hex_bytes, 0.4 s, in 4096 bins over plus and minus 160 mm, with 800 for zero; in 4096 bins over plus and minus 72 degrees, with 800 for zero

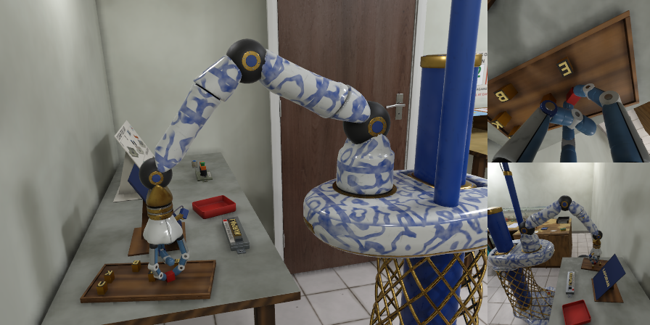R -213 492 807, 0 100 1, 57 1 -82, 27, tips 0 28 103, 16 8 147, -16 8 147. Base. Camera 523, -1 27 96, 100 5 0

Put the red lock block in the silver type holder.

8AE7966057F9804824E9F800800800800800800800800800800800800
